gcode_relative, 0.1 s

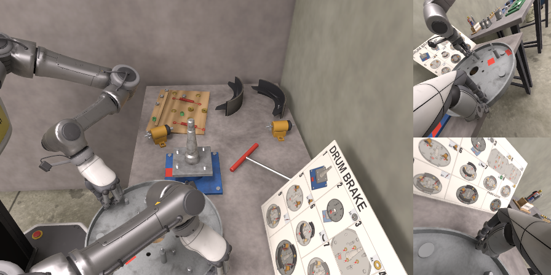R 724 -289 64, 0 0 -100, 84 -55 0, 0, tips 18 44 134, 25 56 135, 4 57 135, -12 56 131. L 422 -88 64, 0 0 -100, -83 56 0, 0, tips 17 -42 134, 25 -55 136, 2 -56 134, -11 -58 132. Base. Camera 683 -665 804, 4 76 -65, 100 -5 0

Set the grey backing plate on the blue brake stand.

T1 G91 G1 X-8.1 Y-9.9 Z2.3 A0.1 B-0.1 C-3.9 S0.0
T2 G91 G1 X7.9 Y9.1 Z2.8 A-0.2 B-0.2 C-4.1 S0.0
T2 M100 (thumb) 0.0 -1.0 -0.2
